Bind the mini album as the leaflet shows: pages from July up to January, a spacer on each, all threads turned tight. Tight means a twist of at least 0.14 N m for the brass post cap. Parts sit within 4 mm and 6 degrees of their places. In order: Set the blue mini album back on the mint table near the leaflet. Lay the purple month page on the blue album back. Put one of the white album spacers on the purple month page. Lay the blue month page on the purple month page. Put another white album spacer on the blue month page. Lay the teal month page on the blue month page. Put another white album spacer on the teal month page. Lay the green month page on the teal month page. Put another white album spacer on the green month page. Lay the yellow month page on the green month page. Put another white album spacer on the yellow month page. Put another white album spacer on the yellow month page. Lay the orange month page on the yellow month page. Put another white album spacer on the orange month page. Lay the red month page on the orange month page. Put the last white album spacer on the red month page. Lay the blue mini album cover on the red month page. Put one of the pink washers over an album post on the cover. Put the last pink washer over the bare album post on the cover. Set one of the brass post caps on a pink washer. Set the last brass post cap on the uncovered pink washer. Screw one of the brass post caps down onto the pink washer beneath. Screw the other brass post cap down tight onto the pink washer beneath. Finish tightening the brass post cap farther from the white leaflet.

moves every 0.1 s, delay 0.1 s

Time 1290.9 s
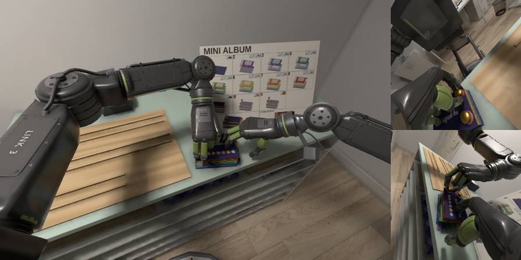C545 R532603334475596510408473528068t515506624i523588625m507588625r490540566l479539559e618562272 L498599329502600496483505598019t514471624i524438625m506437625r490457556l478458551e433548321 E506546

L499500501499448501500i500497500m500498500r500501502l500501501e449495486
L500500500500449500500r500502506l501502505
L500500500500450500500m500499500r500502504l500501504e457484481
Rm499498503 L499501501499451500500i500499500m500499500r500503504l500501503
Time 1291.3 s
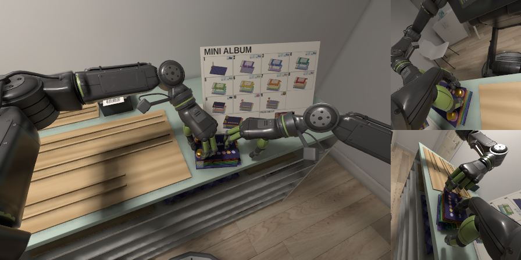C545 R532603334475596510408474528067t515506624i523588625m506588625r490540566l479539559e618563272 L499599329504600498420504559026t515474625i524433625m506434625r490458558l478459552e412546316 E506546

L500501501499456499500r500502504l500500502e478466483
L500501500500465499500
L500500501500473500500
L501500501499476500500r500500502l500500502
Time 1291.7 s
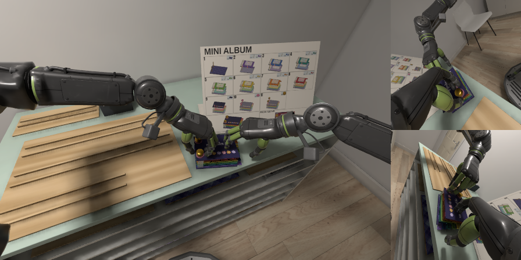C545 R532603334475596510408474528067t515506624i523588625m506588625r490540566l479539559e618563272 L499599329505600502400505499027t515474625i524433625m506433625r490461563l478460556e403533309 E506546

L500501501499476500500e510468493
Rm500498503 L499501501499476501500r500499501e508480496
L499500501500476501500r500499501l501500501
Rm500498503 L499500502500476500500
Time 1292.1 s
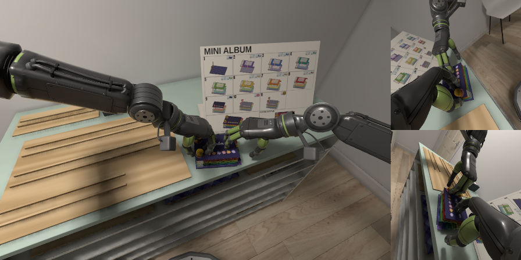C545 R532603334475596510408474528068t515506624i523588625m506588625r490540566l479539559e618562272 L499599329504600503407505464027t515474625i524433625m506433625r490461565l478460558e406521306 E506546

L500501502500476500500
L500501502500470500500l500501501
L500500502500460500500
L500500502499453500500e536499515
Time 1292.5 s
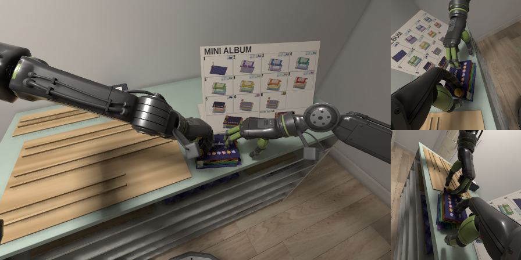C545 R532603334475596510408474528067t515506624i523588625m506588625r490540566l479539559e618562272 L499599329502600505428505431027t515474625i524433625m506433625r490460566l479460559e409523308 E506546

L500500501499450500500
L500500501499449501500e555495513
L500501501499449501500
L500501501499448501500e553502507
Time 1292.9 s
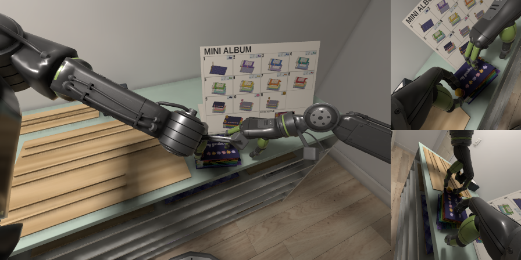C545 R532603334475596510408474528068t515506624i523588625m506588625r490540566l479539559e618562272 L499599329500600505492505400027t515474625i524433625m506433625r490460566l478461560e427522315 E506546

L499501501499449501500
L499501500499458501500
L499501500499479501500
Rm499497503
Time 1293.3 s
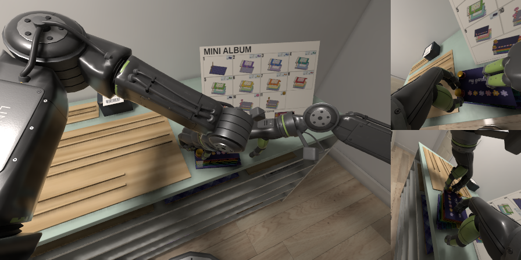C545 R532603334475596510408473528068t515506624i523588625m507589625r490540566l479539559e618562272 L498599329497600504560505420027t515474625i524433625m506433625r490460566l478461560e445524317 E506546

hold
hold
L499501501500501500500t500494500i500505500m500505500
L499502501500503500500
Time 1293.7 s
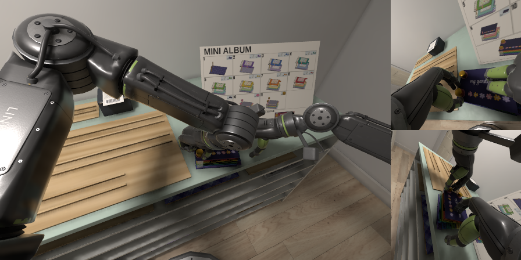C545 R532603334475596510408474528068t515506624i523588625m506588625r490540566l479539559e618562272 L499599329496600504564505423027t515474625i524433625m506433625r490460566l478461560e446525317 E506546

L499502501499507500500t500494500i500505500m500505500
Rm499497504 L499501502500514500500t500499500i500501500m500501500
L498501502500528499500t501491497i499503499m500503498r500500499l501500499e479492497
L498500502500542499500t502481493i498508497m500507496r500500497l501500497
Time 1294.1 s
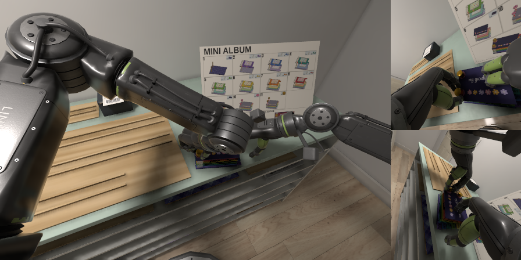C545 R532603334475596510408473528068t515506624i523588625m506588625r490540566l479539559e618562272 L499599329496600504550505413018t515470625i524437625m506438625r490460566l478461560e444524317 E506546

Rm499496503 L498500502500549499500t502475490i498511496m499510495
L498499502501550499500t501475490i498512496m499510496r500500497e449499492
L499498503501551499500t501473488i498514495m499511495r500500497l501499497
L499498503501550499500m500510496e448503485
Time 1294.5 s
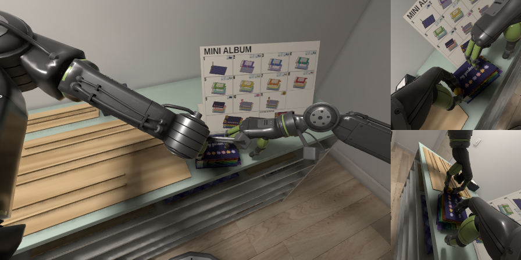C545 R532603334475596510408473528067t515506624i523588625m506588625r490540566l479539559e618562272 L498600329499600505479505402013t517467624i523438625m505440624r490460563l479461557e426523315 E506546

L499498502500548499500t501473489i498515495m500510496r500500497
L500498502500544499500t500475490r500500497l500500498e469497485
L500497501500537498500t500476490i498514495m500509497l500500498e486488487
L500497501500528498500t499478491i498513495m500508497r500499497l500500498
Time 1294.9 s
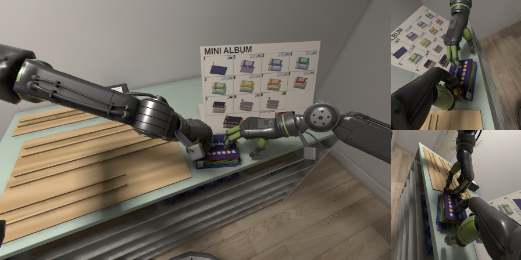C545 R532603334475596510408473528067t515506624i523588625m506587625r490540566l479539559e618562272 L498600329502600504422504438012t516467624i523438625m505440623r490460559l479460554e409523308 E506546

Rm499498503 L501498501500523499500t500480493i499512496m501507498l500499498e503484494
L501498501500521499500t499485495i499509497m501505498
L500497501500520499500t499489497i499506498m501503500r499499499e494513502
L500497501500523500500i499505498m500503499l500499499e482539507
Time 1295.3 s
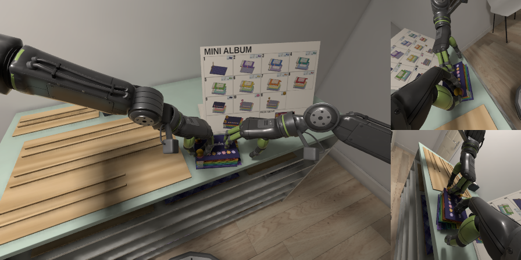C545 R532603334475596510408473528067t515506624i523588625m506588625r490540566l479539559e618562272 L498600329504600503406505468014t515468624i524439625m506440624r491459557l479459551e408517306 E506546

L499497501500527500500t500490497i499503499m500502499r499499499e483553510
L499498501500529499500r500498499e491553510
L499498501500532499500i499504499e500549510
L498498501500540499500t501488496i499506498m500504498
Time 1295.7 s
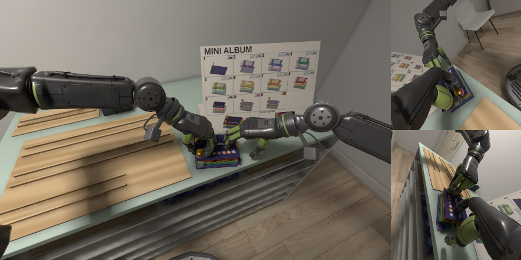C545 R532603334475596510408474528067t515506624i523588625m506588625r490540566l479539559e618562272 L499600329505600501400505507015t514468624i524438625m506438625r490458556l478458551e402537309 E506546

L499498501500547499500t501487496i499508498m500506498
L500498501501551499500i499509497m500508497
L499498500501551499500t502487496e545509518
L499498500500551499500
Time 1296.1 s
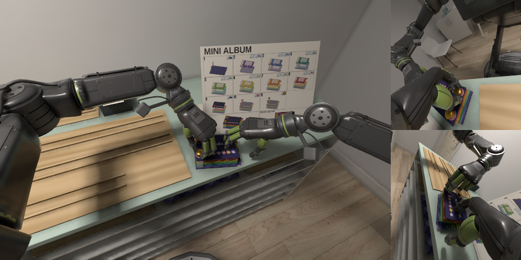C545 R532603334475596510408473528067t515506624i523588625m506588625r490540566l479539559e618562272 L499600329505600498429505570014t514467624i524438625m507438625r490457556l478459551e413551316 E506546

L499499500500551500500m499507497e550496512
L498499500501550500500t502485495e550490508
L498499500501544500500t503483494i498509497m499508496
L497499500500526501500t503481494i498510497
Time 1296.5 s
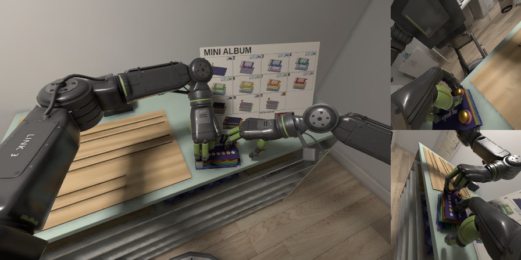C545 R532604334475596510408473528068t515506624i523588625m507588625r490540566l479539559e618563272 L499600329502600495495505600014t514468624i524438625m506439625r490457556l478459551e434551321 E506546

Lt503481493
Rm499497503 Lt502480493
hold
L497498500501499500500t502487496i499506498m500505498
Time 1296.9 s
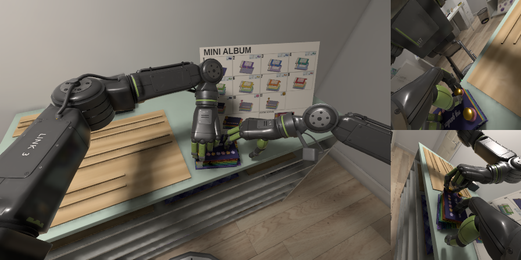C545 R531604334475596510408473528068t515506624i523588625m507588625r490540566l479539559e618563272 L499600329501600494510506599014t514468624i523439625m505440625r490457556l478459551e440551321 E506546

L497498500501496500500t501497499i500501499m500501499
Rm498497503 L497497500500487501500t500502500i500498500m500498500
Re497502505 L497497500500470501500t500503500i500496500m500496500e472497498
L497499501500455501500t501503500i500495500m500495500
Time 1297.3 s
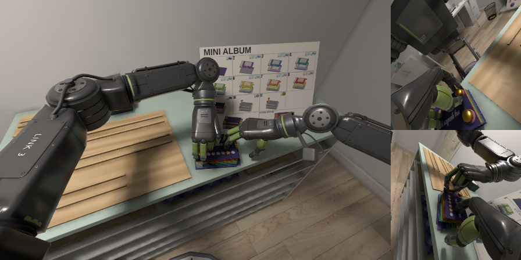C545 R531604334475596510408473528068t515506624i523588625m506588625r490540566l479539559e618563272 L499600329502600494496506600018t514471624i524438625m505439624r490457556l478459551e438551321 E506546

Rm498496503 L497500501500448501500e449497491
L498500501500447501500i500498500
Rm499497503 L498500501500447501500m500499500r500502504l501502502
L498500501499449500500t500501500m501499500l500502505e456488482
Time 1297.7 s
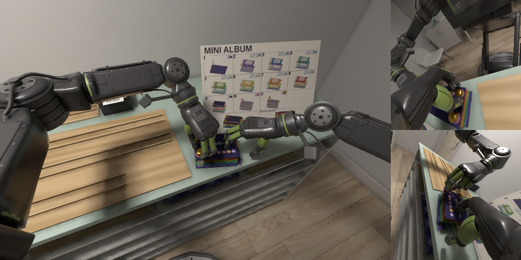C545 R532602334475596510408473528067t515506624i523588625m506588625r490540566l479539559e618562272 L499598329504600498428504570024t515473624i524433625m505434625r490457556l478459551e418548318 E506546

L499501500499451500500i500499500r500502507l500501504
L500501500500453500500m501499500r500500504l500501506e474469483
L500501500500461500500r500500504
L499500500500470500500r500500502l501501504e495467490
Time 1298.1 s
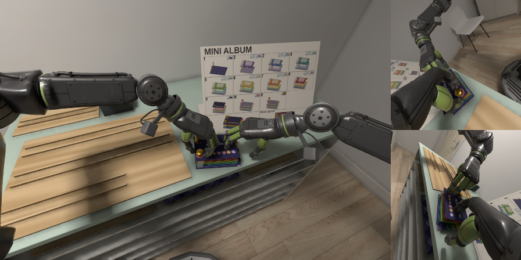C545 R532603334475596510408474528067t515506624i523588625m506588625r490540566l479539559e618562272 L499599329504600501400504506026t514474624i524433625m506433625r490459563l478461557e403541311 E506546

Rm500497503 L499501501500473500500r500500502
L500500501500474500500r500500502e509465493
L500500500499475500500
L500501501499475500500r500501501
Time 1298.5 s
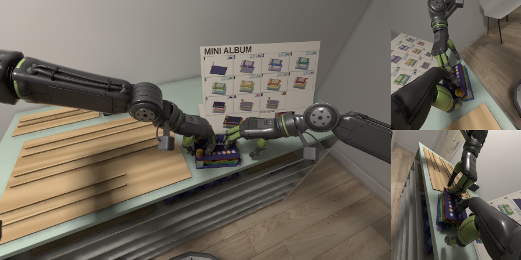C545 R532603334475596510408474528067t515506624i523588625m506588625r490540566l479539559e618562272 L499599329504600503406505467026t514474624i524432625m507433625r490459565l479461559e404526307 E506546

L500501502499475500500
L500500502500474500500
L499500502500467500500
L500500502500458500500e527500513
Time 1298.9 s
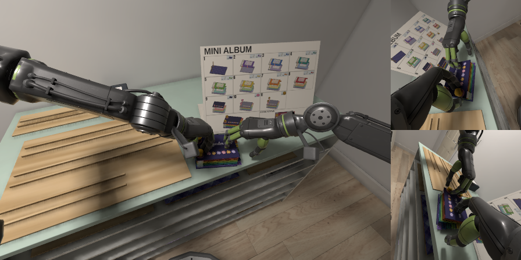C545 R532603334475596510408474528067t515506624i523588625m506588625r490540566l479539559e618562272 L499599329502600504426505433026t514474624i524432625m507433625r490460566l479461559e407524308 E506546

L500500501500451500500
L500500501499449500500
L500501501499448501500e556496513
L500501501499448501500
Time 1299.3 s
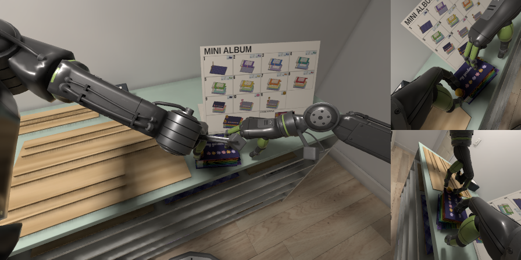C545 R532603334475596510408474528068t515506624i523588625m506588625r490540566l479539559e618562272 L499599329500600505488505401026t514474624i524432625m507433625r490460566l479461559e422524314 E506546

L500501501499448501500e552502506
L499501500499450501500
Rm499496503 L499501500499464501500
L499500500499485501500
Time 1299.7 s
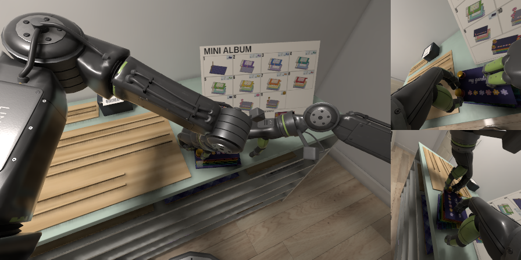C545 R532603334475596510408473528068t515506624i523588625m506589625r490540566l479539559e618562272 L498599329497600504558506419026t514474624i524432625m507433625r490460566l479461559e443524317 E506546

hold
L499500501
Rm499496503 Lt501498500i500501500m500501500
L500501502t501495500i500504500m500504500
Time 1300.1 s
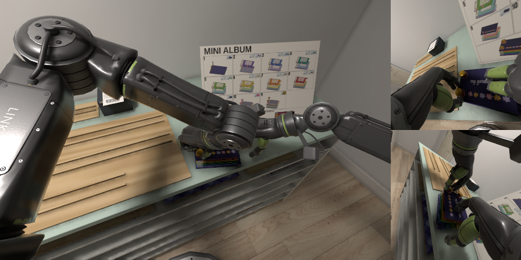C545 R532603334475596510408474528068t515506624i523588625m506588625r490540566l479539559e618562272 L498598329496600504564506423026t514474624i524432625m507433625r490460566l479461559e446525317 E506546

L499502502500502500500
L499502501500506500500t500496500i500504500m500504500
L499502502500511500500t500501500i500504500m500504500
L499501502500523499500m500503501
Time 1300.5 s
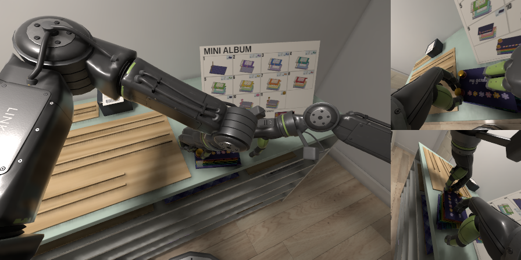C545 R532603334475596510408473528068t515506624i523588625m506588625r490540566l479539559e618562272 L499599329496600504559506419018t515470624i524437625m506437625r490460566l479461559e446525317 E506546

L498500502500539499500t501491497i499503499m500502499e468492497
L498500502500548499500t502476492i499508497m499507496r500500497l500499498
L499500501500550499500t504465485i498514494m499513492l501500497e450497492
Rm499495503 L499499502500550499500t503467486m499512494r500500497
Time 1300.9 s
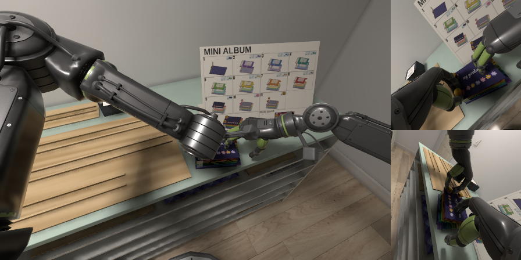C545 R532603334475596510408473528068t515506624i523588625m506588625r490540566l479539559e618562272 L498600329498600505504505400014t516469624i524439625m506440624r490460564l479461558e433524316 E506546

L499498503501550499500t502470487i497514495r500500497l501500497e447503486
L500498502501548499500t502471488r500500497
Rm500496503 L500498502500545499500t501473489m500510496l500500498e466500485
L500498502499539499500t501475490i498513495m500509496r500500497l500500498e480490486
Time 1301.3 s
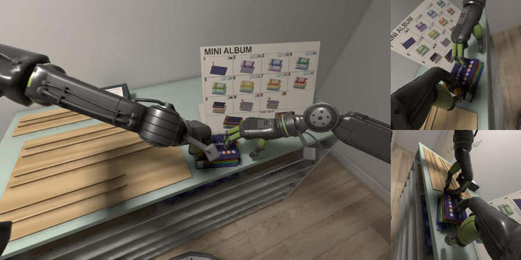C545 R532603334475596510408474528067t515506624i523588625m506587625r490540566l479539559e618562272 L499600329501600505436504423013t516467624i523438625m505441624r490460561l479461555e412525311 E506546

L501498501500531499500t500478491i499513495m500508496l500500498e493482489
L501498501500525499500t500480493i499512496m500508497r500499497l500499498
L501498501500522499500t500482493i499511496m500507497
L501498501500521499500t499488497i499507498m501504499l500499499e493510501
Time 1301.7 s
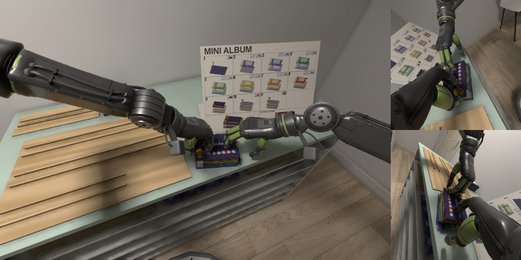C545 R532603334475596510408473528067t515506624i523588625m507588625r490540566l479539559e618562272 L498600329503600503409504459013t515467624i524438625m505440624r491460558l479460553e407519306 E506546

L500498501500523499500m501503499r499499499l500499499e485533506
Rm499497503 L499498501500526499500t500485495m501504498
L499498501500528499500t500487496i499506498m500504498r499499499l500499499
L500498501500530499500t500491497i499505498m500503498r500499499l500499499
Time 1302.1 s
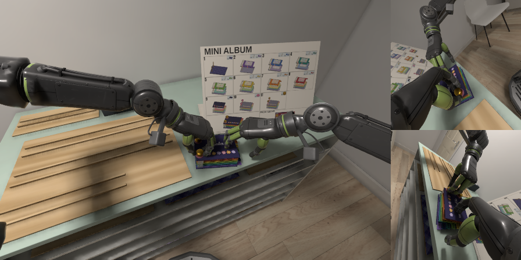C545 R532603334475596510408474528067t515506624i523588625m507588625r490540566l479539559e618562272 L499600329505600501400505493014t515468624i524438625m506439625r490459557l478459552e403530308 E506546

L500498501500537500500t500490497i499506498
L499498501501545499500t500489497m500504498r500498499
L499498501500549499500t501487496i498508498m500506498e533519517
L499498500500551499500
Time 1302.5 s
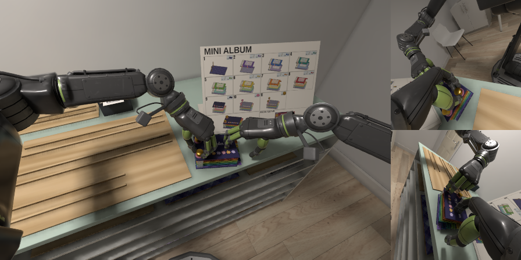C545 R532603334475596510408474528067t515506624i523588625m506588625r490540566l479539559e618562272 L499600329505600499413505550015t514467624i524437625m506438625r490457556l478458551e408544313 E506546

L500498500501551499500i498509497e548507516
L499498500501550499500i499508497
L499498500500550500500t501486495i499509497m500507497e550498508
L498499500500548500500t502484495
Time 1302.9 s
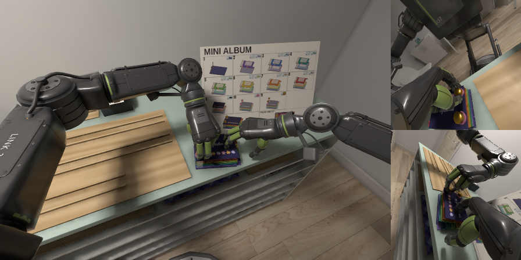C545 R532603334475596510408473528068t515506624i523588625m507588625r490540566l479539559e618562272 L499600329503600496471505596014t514468624i524438625m506439625r490457556l478458551e427549320 E506546

L498498500500532500500t502482494i498509497m500508497
hold
R499517498 L497498500500502501500m499507497
Rm498495502
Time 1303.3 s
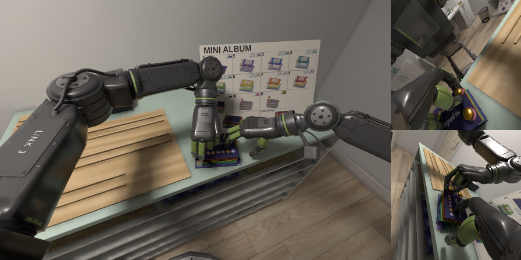C545 R531602334475596510408473528068t515506624i523588625m507589625r490540566l479539559e618562272 L499599329501600494509506599014t514468624i523438625m506439625r490457556l478458551e440548321 E506546

hold
Lt502486496i499507498m500505498
L497498500501497500500t501495499i500503499m500502499
Rm499495503 L497497500501491500500t500501500i500499500m500499500
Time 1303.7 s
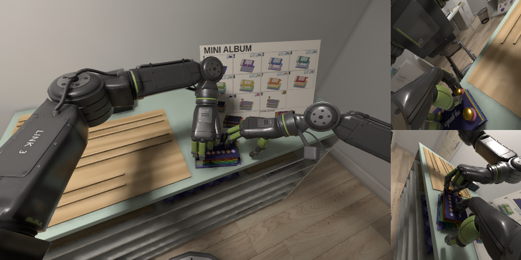C545 R531602334475596510408473528068t515506624i523588625m506589625r490540566l479539559e618562272 L499599329501600494509506599014t514468624i523438625m505440625r490457556l478458551e440548321 E506546

L497497501500475500500t500503500i500497500m500497500e477496499
L498498501500458501500t500504500i500494500m500495500
Rm499494503 L498499501500450501500
L498500500499449500500i500498500m500496500e448497488
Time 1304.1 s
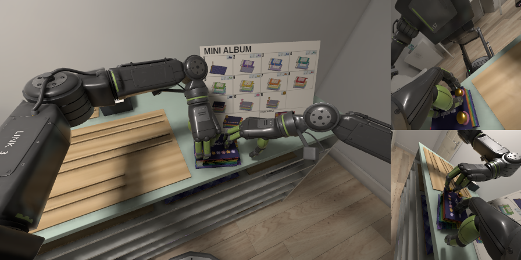C545 R532603334475596510408473528068t515506624i523588625m506588625r490540566l479539559e618562272 L499599329502600496465504594022t514472624i523434625m505436625r490457556l478458551e431547321 E506546

L499500500499448500500t501501500r500501502l500501501
L499500501499448500500m501499500r500502506l501502505e454487482
L499501501499449500500i500499500r500502504l500502504
Rm499495504 L499501500500451500500r500502507l501502504e470471481
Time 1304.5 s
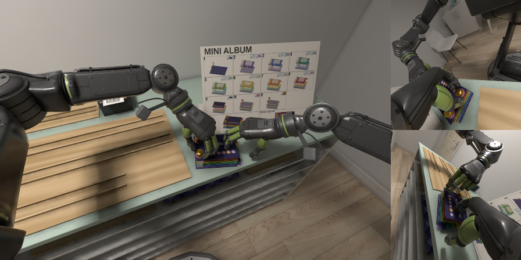C545 R532603334475596510408473528067t515506624i523588625m506588625r490540566l479539559e618562272 L499599330504600499410504544025t515473624i523433625m506433625r490458559l478460553e411545315 E506546

L500501499500459500500l500501505e485464485
R501518498m500495504 L500500500499470499500r500501505l501500504
L500500501499476499500r500500502e503466491
Rm500495503 L500501501500477500500r500500501e510463492
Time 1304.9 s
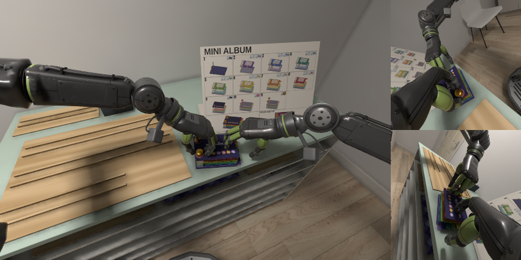C545 R532603334475596510408473528067t515506624i523588625m506588626r490540566l479539559e618562272 L499599329505600502401505490026t515473624i523432625m506433625r490460565l479461559e403532309 E506546

L500500501500477501500l500500501e510473494
R500518498 L500500500499477500500e506486497
L499501501499477500500
L499500502500476500500
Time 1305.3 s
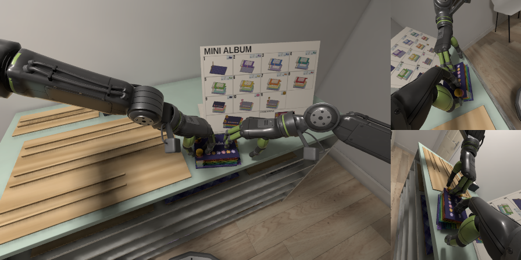C545 R532603334475596510408473528067t515506624i523588625m506588626r490540566l479539559e618562272 L498599329504600503410505457026t515473624i523432625m506433625r490460566l478461560e406520306 E506546

L500500503500475500500
L500500502499468500500
Rm500495502 L500501502499458500500
L500501502500451501500e542497516
